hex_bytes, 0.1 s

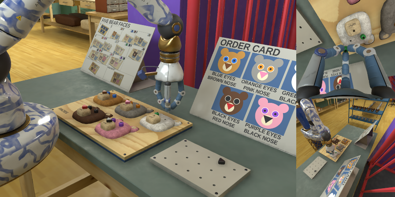R 67 398 898, 1 100 -1, 16 0 99, 9, tips 0 -12 145, 11 7 145, -11 6 145. Base. Camera 488, 0 38 92, 100 0 0

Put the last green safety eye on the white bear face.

81180B85C800800800FFF800800800800800800800800800800800800
